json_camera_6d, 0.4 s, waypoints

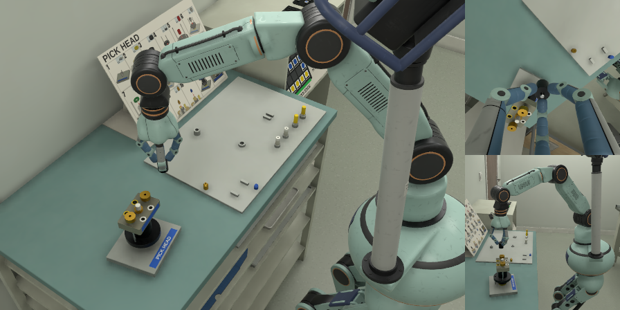R -168 11 1199, 0 71 71, 94 25 -25, 20, tips 0 -19 146, 16 9 146, -16 8 146. Base. Camera 1041, 1 -71 -70
{"arm": {"position": [-0.168, 0.011, 1.199], "rotation": [0.351, -0.662, 0.662, 0.936, 0.250, -0.246], "gripper": 0.020, "thumb": [0.000, -0.019, 0.146], "index": [0.016, 0.009, 0.146], "middle": [-0.016, 0.008, 0.146]}, "base": [0.000, 0.000, 0.000]}

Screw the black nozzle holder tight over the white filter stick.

{"arm": {"position": [-0.203, 0.056, 1.121], "rotation": [0.128, -0.698, 0.704, 0.992, 0.097, -0.084], "gripper": 0.006, "thumb": [0.000, -0.011, 0.143], "index": [0.007, 0.004, 0.142], "middle": [-0.006, 0.003, 0.141]}, "base": [0.000, 0.000, 0.000]}
